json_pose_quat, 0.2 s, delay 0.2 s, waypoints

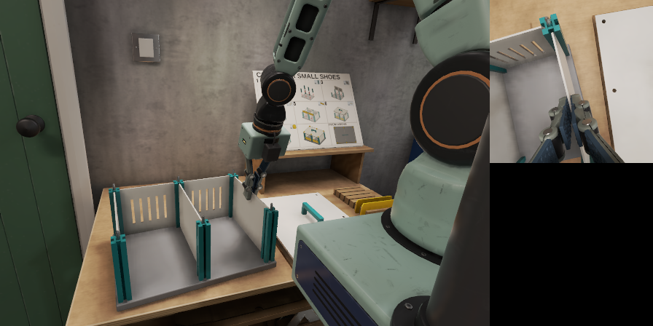R 454 86 148, 31 4 -95, 10 -99 -1, 3. Base. Camera -166 328 453, 89 -32 -33, -32 -95 4
{"arm": {"position": [0.454, 0.086, 0.148], "rotation": [0.011, -0.986, -0.051, -0.155], "gripper": 0.003}, "base": [0.000, 0.000, 0.000]}

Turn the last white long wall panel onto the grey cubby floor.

{"arm": {"position": [0.454, 0.086, 0.147], "rotation": [0.012, -0.987, -0.050, -0.154], "gripper": 0.011}}
